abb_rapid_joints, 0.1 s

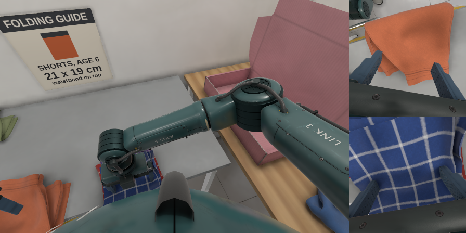R joints 77 -10 -108 88 -103 75 -96, 302 128 799, 1 0 -100, 31 -95 0, 104. L joints 62 112 -86 137 -100 67 17, 219 412 887, 1 0 -100, 19 98 0, 85. Torso joints 390. Base. Head 0 48. Camera 108 0 1316, 67 0 -74, 0 -100 0
T_ROB_R: MoveAbsJ [76.8,-9.9,-107.7,88.5,-103.4,74.9,-95.9], vmax, fine, tool0;
T_ROB_R: g_MoveTo 104.4;
T_ROB_L: MoveAbsJ [62.3,111.9,-86.2,137.4,-99.6,67.4,16.5], vmax, fine, tool0;
T_ROB_L: g_MoveTo 84.6;
Set_torso [390.2];
Set_base [0.0,0.0,0.0];
Set_head [-0.1,48.0];

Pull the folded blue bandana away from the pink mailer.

T_ROB_R: MoveAbsJ [76.7,-10.2,-108.2,88.7,-103.4,75.3,-95.5], vmax, fine, tool0;
